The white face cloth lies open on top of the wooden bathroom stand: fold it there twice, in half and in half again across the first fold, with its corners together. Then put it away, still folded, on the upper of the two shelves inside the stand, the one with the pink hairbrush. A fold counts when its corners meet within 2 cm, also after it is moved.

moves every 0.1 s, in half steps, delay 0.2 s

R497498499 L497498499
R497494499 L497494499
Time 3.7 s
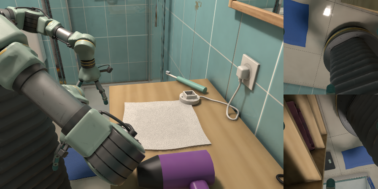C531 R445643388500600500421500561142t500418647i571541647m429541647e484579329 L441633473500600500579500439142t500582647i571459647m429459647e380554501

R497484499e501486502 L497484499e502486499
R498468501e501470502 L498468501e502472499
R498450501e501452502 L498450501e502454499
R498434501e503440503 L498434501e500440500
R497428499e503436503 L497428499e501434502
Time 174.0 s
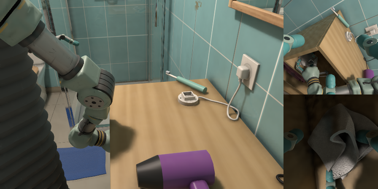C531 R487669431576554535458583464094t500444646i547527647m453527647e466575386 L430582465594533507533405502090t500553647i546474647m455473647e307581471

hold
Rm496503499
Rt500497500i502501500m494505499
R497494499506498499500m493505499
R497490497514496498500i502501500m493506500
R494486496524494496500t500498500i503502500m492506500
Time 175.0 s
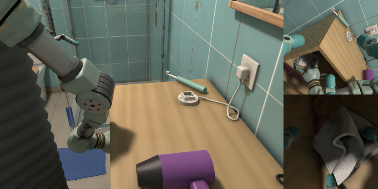C531 R486667431576547545461588474109t500439646i553531646m443534646e465577383 L430582465594533507533405502090t500553647i546474647m455473647e307581471

R496492486521490498500t500504500i497498500m504497500
R497494488514490498500i497498500m505497500
R497498488510490498500i495497500m505497500
R497500488507490497500t500501500m505497500
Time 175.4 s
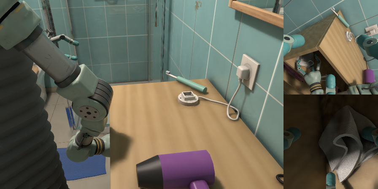C531 R485665429574540554463591483101t500443646i550529646m448531646e465579377 L430582465594533507533405502090t500553647i546474647m455473647e307581471

R499502487507490497500t500502500i495498500m505497500
R499502487506490498500t500502500m505497500
R499502487504490498500t500503500i496498500m505497500
R500502489502490499500t500503500
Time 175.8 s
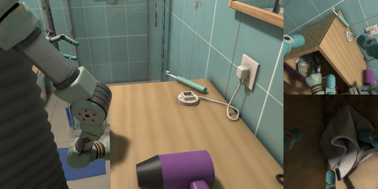C531 R485666428572536559466593485091t500445646i545526646m454527646e464580375 L430582465594533507533405502090t500553647i546474647m455473647e307581471

R500502491502490499500t500507500i496497500m504497500
R500502491499490498500t500504500m504498500e500500485
R499502492499490498500t500505500e501502482
R499500492i495497500m505497500e500500485
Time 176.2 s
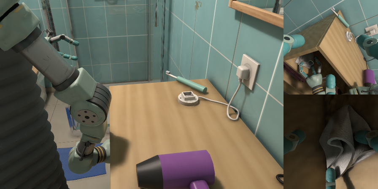C531 R485667426569536563467593484081t500451646i541524646m458524646e464580374 L430582465594533507533405502090t500553647i546474647m455473647e307581471

Rt500510499i487493498m512493498
Rt500501500i500501500m499500500
Ri504502501
hold
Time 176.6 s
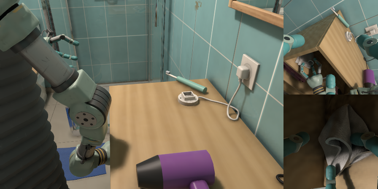C531 R485667426567536565468593482068t500456646i535521646m464521646e464580372 L430582465594533507533405502090t500553647i546474647m455473647e307581471

hold
Ri501501500
hold
hold
R498498501
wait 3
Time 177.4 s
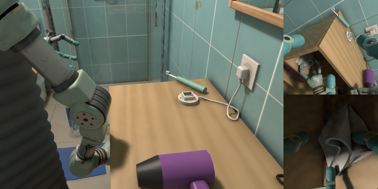C531 R485667426567536565468593482076t500454646i540523647m460523646e464580372 L430582465594533507533406502090t500553647i546474647m455473647e307581471

R498500501493498494500
R496504502489496490500
R494504502486496487500
R494504502485496485500t500499500
R494502502488498488500
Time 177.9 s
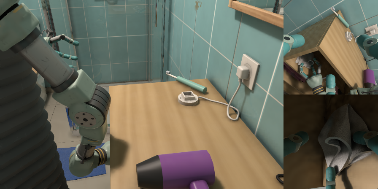C531 R485667426567536565471593479076t500454646i540523647m460523646e463580373 L430582465594533507533406502090t500553647i546474647m455473647e307581471

Rt500497500i503501499m498502500
R497498503496502495500
R497496503497504499500t500497500i504502500m496503500
R498496505500506500500t500497500m495503500
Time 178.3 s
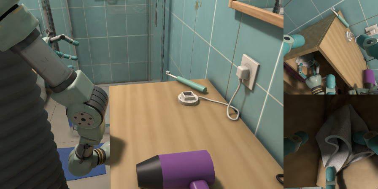C531 R484668427569535564477593473079t500452646i541524646m459523646e462581374 L430582465594533507533405502090t500553647i546474647m455473647e307581471

R498494505500506500500t500497500i503502500m494504500
R499494507500506500500t500497500i503502500m493504500
R498494505500506500500
R498496505m495503500
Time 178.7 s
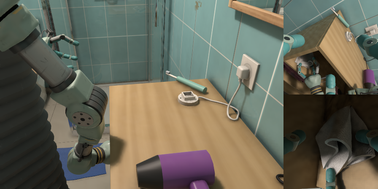C531 R484668427570536561476593473087t500448646i545526646m455526646e461581374 L430582465594533507533405502090t500553647i546474647m455473647e307581471

hold
hold
Rm499502500
Rm499502501
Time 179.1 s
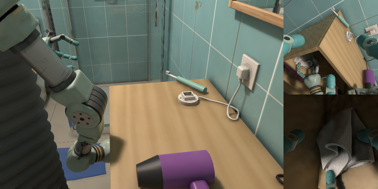C531 R484668428572536560476593474092t500447646i546527647m452527646e461581375 L430582465594533507533405502090t500553647i546474647m455473647e307581471

Rm500502501
hold
Re500498511
Rm500502500e502496519
hold
R500496500501502502500m501501499e504494520
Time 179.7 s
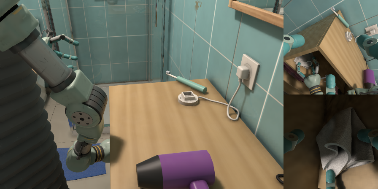C531 R484668428572536560475593474092t500447646i546527647m452527647e461581376 L430582465594533507533405502090t500553647i546474647m455473647e307581471

R499490498500504504500e513492510
R499484498498508510500e526484500
R499480498492514517500e540476487
R496478502489520524500m500499500e546472486
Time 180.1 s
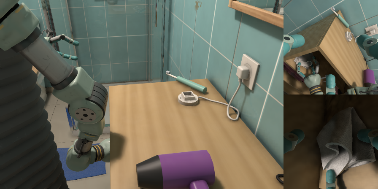C531 R484667428572538558472592474091t500447646i546527647m453528646e463580378 L430582465594533507533405502090t500553647i546474647m455473647e307581471

R492478506484528529500
R486480508483536531500
R480484509483540531500
R480488509487544530500
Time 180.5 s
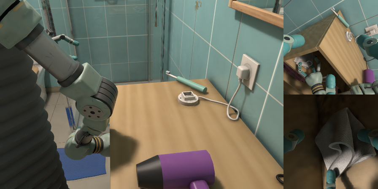C531 R483665428573551546457586472091t500447646i546527647m453527646e470576376 L430582465594533507533405502090t500553647i546474647m455473647e307581471

R477492508488544527500
R475496509492544523500
R474498509494542516500
R473500507496538511500
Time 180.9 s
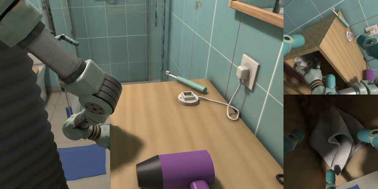C531 R480664429572565525439576479091t500447646i546527647m453527646e470575378 L430582465594533507533405502090t500553647i546474647m455473647e307581471

R473500507495534504500
R480498504498526501500e470514526
R486498502
R495498498500508500500
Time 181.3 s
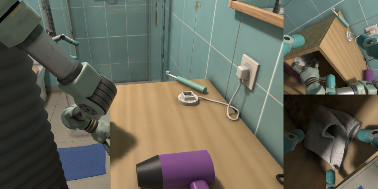C531 R476664430573568510433573489091t500447646i546527647m453527646e465578382 L430582465594533507533405502090t500553647i546474647m455473647e307581471

R497498499
hold
hold
R502500504499502498500t500495500i504502500m496502500
R504502509501502497500t500492500i506504500m494504500
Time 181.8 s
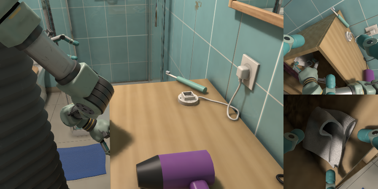C531 R475664430573568507432573492091t500447646i546527647m453527646e464578383 L430582465594533507533405502090t500553647i546474647m455473647e307581471

R506504515m495503500
R507506517501502497500i503502500
R509508516501504497500
R509510516500504496500
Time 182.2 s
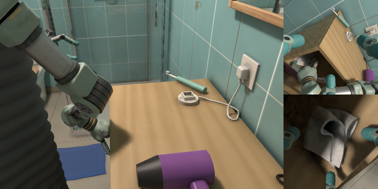C531 R476665432574567506433574493105t500439646i552530647m448530646e463578385 L430582465594533507533405502090t500553647i546474647m455473647e307581471

R513512514498506496500
R510514513498506496500
R508518509
R506520504499504498500t500503500m501500500
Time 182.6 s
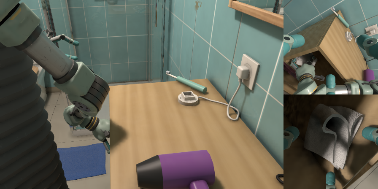C531 R478667434575566503435575494105t500439646i552530647m448530646e459579389 L430582465594533507533405502090t500553647i546474647m455473647e307581471

R502518499499504498500t500507500i495497500m506497500
R500512496498506501500t500505500i497498500m503498500
R498506494498506501500t500506500i493496500m508495500
R499502492498508501500t500515499i481489498m519489498
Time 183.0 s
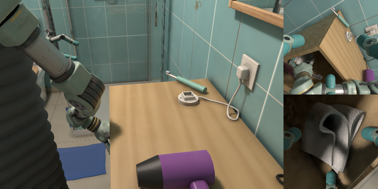C531 R479670435576565502435576495097t500444646i549529647m451528646e456580391 L430582465594533507533405502090t500553647i546474647m455473647e307581471

R499502492500508500500t500526496i467481493m533481493
R499500494500508500500t500530493i465480488m535480488
R498500496500508500500t500490501i512507502m488507502
R498500496500508500500t500489504i516509506m482510506
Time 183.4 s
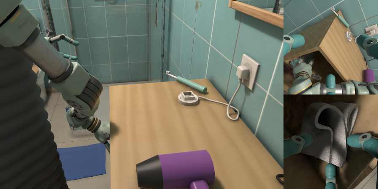C531 R479671434576565498434576498033t500470643i520511641m481511641e455580392 L430582465594533507533405502090t500553647i546474647m455473647e307581471

R498500496500508500500t500483504i522513506m476514506
R498500496500508500500t500499501i505503501m495503501
R498500496500510500500t500498500i503502500m497503500
R497502497498510501500t500501500i499499500m501501500
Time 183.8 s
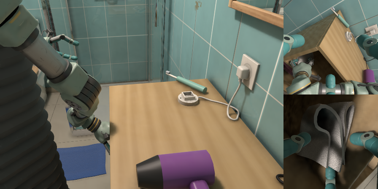C531 R478671433575566495434575500071t500456647i538522647m463520647e453581393 L429582465594533507533405502090t500553647i546474647m455473647e307581471

R497502497498510501500t500501500
R497502497498510501500t500504500i496498500m503500501
R498502496497510499500t500508499i490494498m510496499
R498502496497510499500t500503500i497498500m502501501
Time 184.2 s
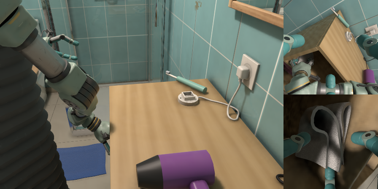C531 R478672433575566491434575503068t500458647i537521647m463519646e451581394 L429582465594533507533405502090t500553647i546474647m455473647e307581471

Rm500502500
R497500499500504500500m497504500
hold
Rm497505501
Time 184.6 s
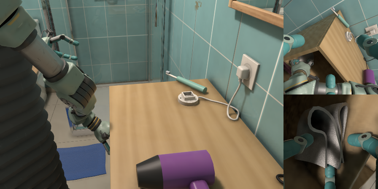C531 R478672433575565487435576505060t500461647i533519647m468517646e449581396 L429582465594533507533405502090t500553647i546474647m455473647e307581471

R499498498
Rm496506502
Rm496507502
R500498500
R499496507494502501500m496507501
R500492515488502503500t500501500i499500500m497507501
R500486520483500505500
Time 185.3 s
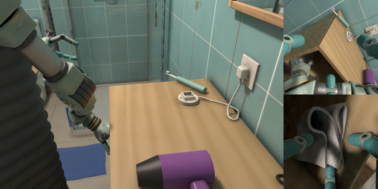C531 R478672433575565487435576506060t500461647i533519647m467517646e449581396 L429582465594533507533405502090t500553647i546474647m455473647e307581471

R502482521479498507500i499499500m499504501
R502482519479496507500t500504499i494497498m504498499
R505482515478494505500t500504500i497498500m502498500
R508482514480488504500t500508498i491495497m509493497
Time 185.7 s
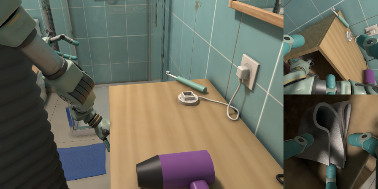C531 R478671435573566481433574499060t500462647i533519647m468520647e447580401 L429582465594533507533405502090t500553647i546474647m455473647e307581471

R511484510482482503500t500502500i499499500m502498500
R513486510484476503500t500505499i494496499m505496499
R514486512486472504500t500510498i488493497m511494497
R514488513486470504500t500501500i499499500m501499500
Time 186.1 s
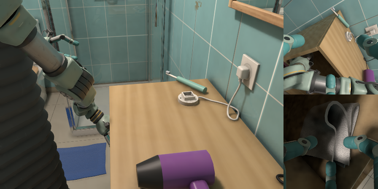C531 R479669437573565479432572487046t500468646i526515645m474515645e448579402 L429582465594533507533405502090t500553647i546474647m455473647e307581471

R514488513488466503500t500504499i496498499m505497499
R516488513491464500500t500495502i507504503m494503503e536488489
R517490510497460497500t500497501i505503502e542488482
R518492505499460498500
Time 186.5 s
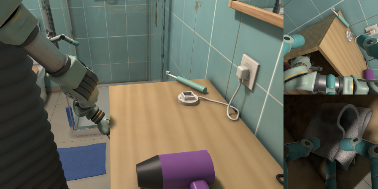C531 R481668439575565487434570471033t500474645i521512644m479512644e453578400 L430582465594533507533405502090t500553647i546474647m455473647e307581471

R516494502501460497500
R510496498500470500500t500500501
R506496498
R501498497500492500500
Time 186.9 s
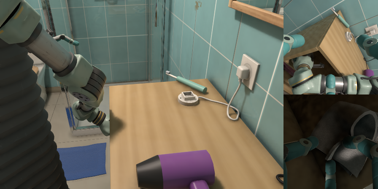C531 R484667441577564503443570457043t500470646i526515646m474515647e460576396 L429582465594533507533405502090t500553647i546474647m455473647e307581471

hold
hold
hold
hold
